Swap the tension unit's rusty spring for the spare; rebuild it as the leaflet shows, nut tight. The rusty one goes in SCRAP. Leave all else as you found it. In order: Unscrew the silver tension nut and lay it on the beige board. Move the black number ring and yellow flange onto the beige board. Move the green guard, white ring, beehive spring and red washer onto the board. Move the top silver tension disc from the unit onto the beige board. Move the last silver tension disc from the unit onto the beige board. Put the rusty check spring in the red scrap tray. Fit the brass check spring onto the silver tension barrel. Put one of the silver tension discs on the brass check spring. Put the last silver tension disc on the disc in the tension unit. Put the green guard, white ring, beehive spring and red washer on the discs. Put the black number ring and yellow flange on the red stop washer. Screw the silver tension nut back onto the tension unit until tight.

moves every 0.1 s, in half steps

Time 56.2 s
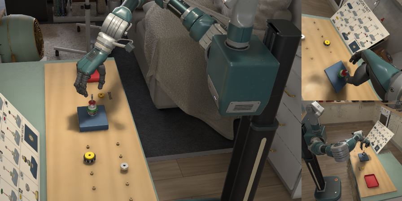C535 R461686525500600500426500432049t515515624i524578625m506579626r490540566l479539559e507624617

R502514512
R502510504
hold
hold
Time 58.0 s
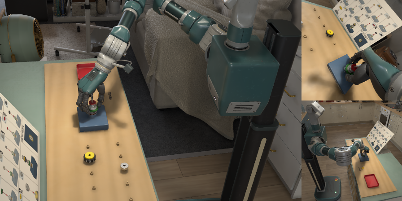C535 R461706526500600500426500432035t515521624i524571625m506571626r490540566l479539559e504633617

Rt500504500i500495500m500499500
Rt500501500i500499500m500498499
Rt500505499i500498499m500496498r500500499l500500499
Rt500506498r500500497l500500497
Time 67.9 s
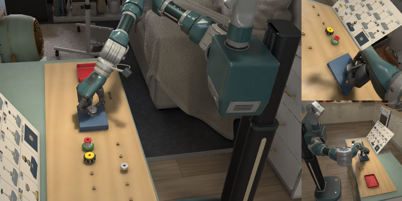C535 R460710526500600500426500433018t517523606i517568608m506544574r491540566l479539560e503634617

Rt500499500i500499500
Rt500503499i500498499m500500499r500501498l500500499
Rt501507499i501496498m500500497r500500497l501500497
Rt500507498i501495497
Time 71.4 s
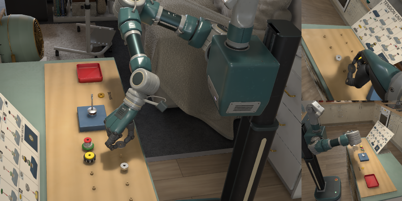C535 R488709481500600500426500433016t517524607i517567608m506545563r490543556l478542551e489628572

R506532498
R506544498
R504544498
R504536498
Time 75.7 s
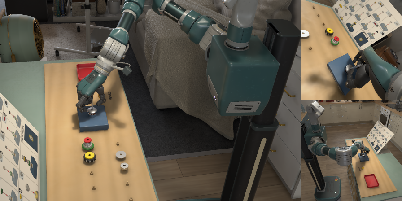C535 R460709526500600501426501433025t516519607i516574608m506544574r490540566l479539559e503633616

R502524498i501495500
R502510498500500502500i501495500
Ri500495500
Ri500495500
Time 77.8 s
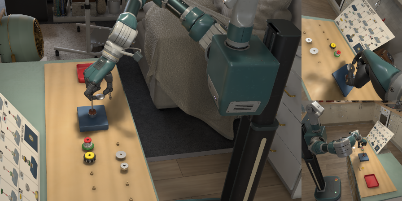C535 R470689514499600500426500433016t517525606i517567608m506544566r490542559l479540554e504621611

R569532419e463494429
R565548424e461504426
R559556434e461516426
R544560450e464526439
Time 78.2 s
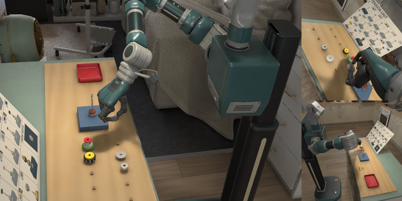C535 R482700499499600501426500433016t517524606i517567608m506544566r490542559l479540554e496621595

R531558465498498500500e472532455
R517546483e481530475
R508532492
R504518496
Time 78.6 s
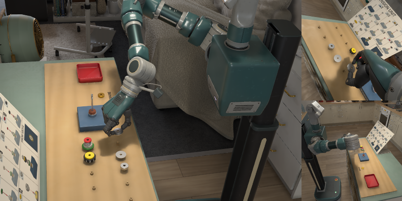C535 R485709496500600500427500432016t517524606i517567608m506544566r490542559l479540554e492627588

R502510498
hold
hold
hold
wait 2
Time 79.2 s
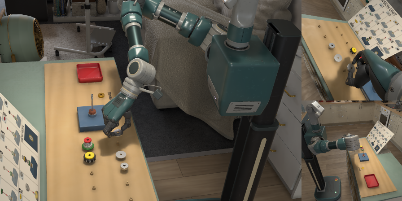C535 R485709496500600500427499432016t517524606i517567608m506544566r490542559l479540554e491628588

R502516498
R502534500
R502546500502502500500
R502546498
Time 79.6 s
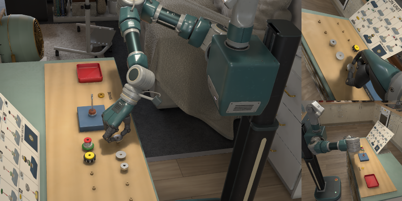C535 R485717496500600501426500433016t517524606i517567608m506544566r490542559l479540554e490632587

R502538498500500500500
R502524500
R502510500t501501500
hold
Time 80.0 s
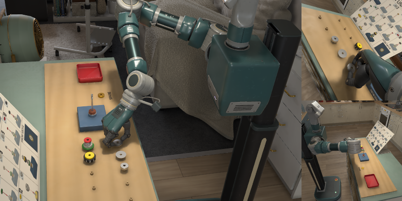C535 R485721496500600500426500432016t517524606i518567607m506544566r490542559l479540554e488637586

Rl500501499
Rt500502500i500496499m500501499r500501499
Ri500497499m500500499
Rt500501500i500499500m500499500r500499500l500499500
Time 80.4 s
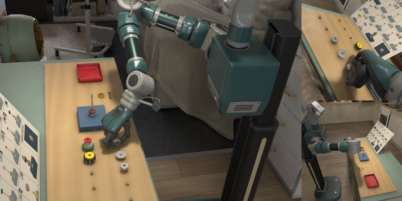C535 R485721496500600500426500432016t518524607i517567607m506544565r490542558l478541553e488637586

R502500498t500499500i500501500m500499501r500499501l500499501
Rt500498500i500501500
R502496498t500499500
R504482498t500499500i500501500
R502460500i500503500m500500502r500500502l501500502
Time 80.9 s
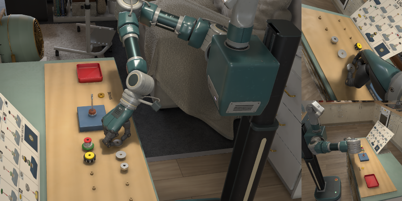C535 R485719496500600500426500432018t518523607i517568607m506543566r490541559l478540554e489636586

R498432506m500500505r500499503l500500503
R491412514t499500499m500500506r500498503e531432529
R479402525m500500505r500499503
R469404537t499500500m500500503l500500502
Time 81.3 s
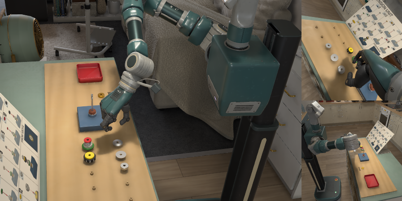C535 R482702499499600500426500432019t517523606i517571607m506543572r490540563l478540557e495623593

R456416552m500500502r500500502
R448430562r500500502
R441450572r500500502
R437468574l501499501
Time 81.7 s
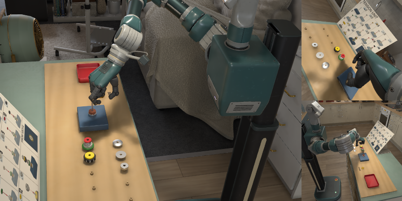C535 R471687512500600500426500432019t517523607i517571607m506543574r490540565l478540558e504619608

R443490568e526518551
R456504554
R473514535
R483518519
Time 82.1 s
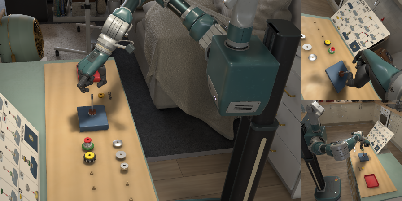C535 R461687524500600500426500432019t517523607i517571607m506543574r490540566l479539559e508623617

R494514508
R500508502
hold
hold
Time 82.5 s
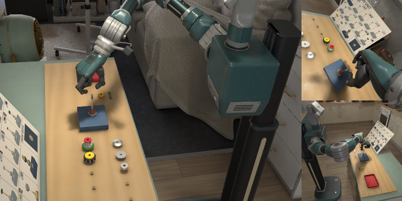C535 R460689526500600500426500432019t517523607i517571607m506543574r490540566l479539559e508624618

hold
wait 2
R502518496
R502542496
R502566498
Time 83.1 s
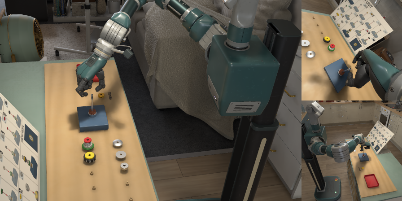C535 R460693525500600500426500432019t517523607i517571607m506543574r490540566l479539559e507626617

R504580500
R504580498e482532495
R504566498t501503500i500498501
R502544498t501505500i500496501
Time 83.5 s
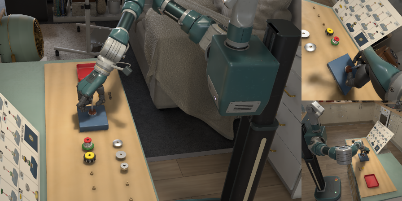C535 R460709526500600500426500432019t517523607i517571607m506543574r490540566l479539559e503633616

R502526498i500495500
R502510498i500495500
Rt500502500i501495500
Ri501495500
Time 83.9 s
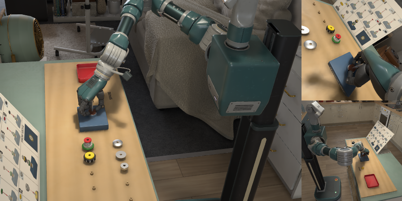C535 R460713526500600500426500432012t518528607i517565608m506543574r490540566l479539559e502635616

Rt499498500i500499500
Rt500500499i500498499
R502498500t500504498i500496497m500500497r500500497l500500498
R502492498t501507497i501494496
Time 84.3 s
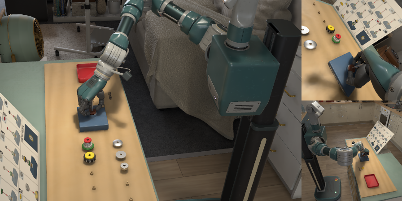C535 R460713526500600500426500432011t517527606i518563608m506543573r490540565l479539559e502635616

R502480498i501495497m500500497r500500497l501500497
R504466498i501494498m500500497r500500497
R504450498t500503499i501496499m500500497r500500497l501501498
R502438498t500502499m500500497r500500497l500500498
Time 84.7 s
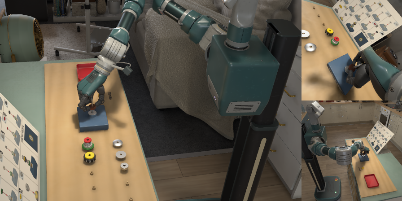C535 R460706526500600500426500432010t518529606i518564608m506543569r490540561l479539556e504631617

R502434498m500500497l500500498
R502434498m500500497r500501498l500501498e518466505
R500440506502506500500i500496499m500501498
R497448520502514500500l500501499
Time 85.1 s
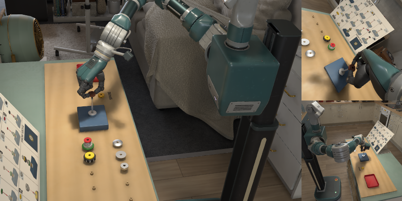C535 R460693526500600500425500434010t518529606i518564608m506544566r491540559l479541553e507625617

R492464554500530500500r499502499
R487480584500542500500
R482494601500550500500
R480502607502552500500i501495498e544514548
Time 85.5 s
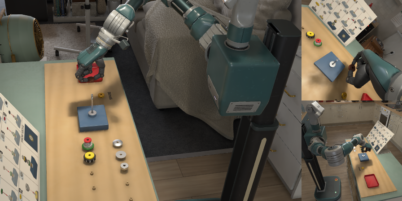C535 R457688542500600500410500457010t518529606i518564608m506544565r490542558l479541553e515626627

R480508607502552500500t500503499i501494498m500500499
R482512607502554500500t500504498i501493497r500501499l500501499e538538545
R482516607502554500500m500501498r500501498
R480520609502554500500t500505498i501492497l500501498
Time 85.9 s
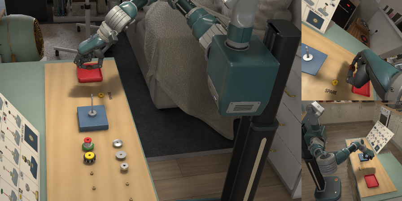C535 R453690566500600500400500495010t518529607i518564608m506544564r490543557l478542552e524632636

R480524607502554502500t500506497
R482530605502554502500m500500499e523542525
R482536601502554500500
R482542595502552500500
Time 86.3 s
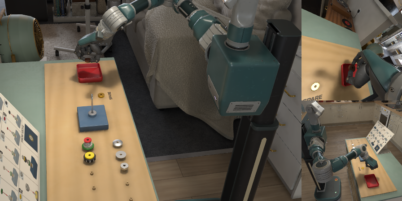C535 R449696589500600500406500534010t518529607i518564608m506545563r490543556l478542551e529640641

R487546576502544500500
R492546556502536500500
R495538534502526500500t500505498i501493497
R497530516502518500500t500502499i501495498e490516498
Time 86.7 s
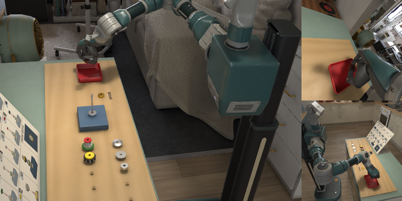C535 R446706602500600500419500558010t518529607i518564608m506545563r490543556l478542551e529643641

R502518502500510502500i501496498m500500501r500500501l501499501
R502510500500506502500m500499502
R502502498r500499502l501499502
Rm500499502
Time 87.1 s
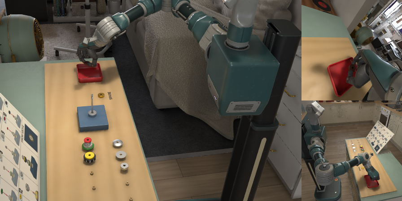C535 R446709603500600500422499563010t518529607i518564608m506544564r490542557l479541552e527644641

hold
hold
hold
R510514500
R514532503
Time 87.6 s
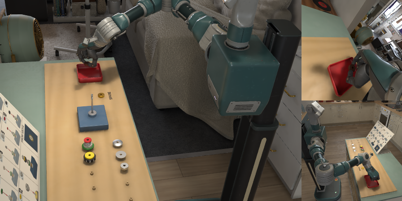C535 R447710603500600500422499563010t518529607i518564608m506544566r490542558l479541553e528645641

R512548502
R508550500t499501499i500497499
R504538498t500501500i500499500
R502522498t500499500i500501500
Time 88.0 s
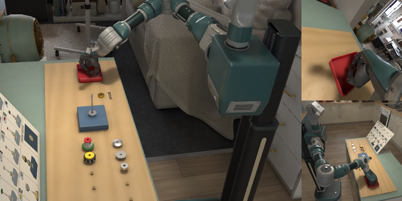C535 R448720603500600500422500563010t518529607i518564608m506544566r490542558l479541553e527648641

R502510498t500498500i500501500
Rt500498500i500502500
R502498498t500497500i500502500
R502498498500500498500t500496500i500504500
